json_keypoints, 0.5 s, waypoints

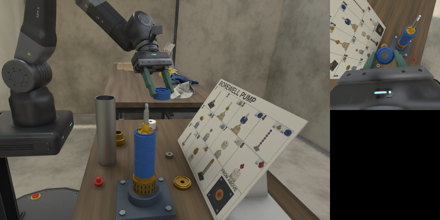R 509 -250 977, 26 -59 -77, -91 -40 0, 51. Base. Camera 406 -839 1129, 18 92 -33, 98 -17 6
{"arm": {"points": [477.3, -179.9, 1068.7, 541.2, -235.9, 976.8, 476.3, -264.6, 976.6]}, "base": [0.0, 0.0, 0.000]}

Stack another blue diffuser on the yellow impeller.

{"arm": {"points": [435.1, -308.0, 1123.6, 484.1, -374.9, 1031.6, 424.8, -390.4, 1031.8]}}
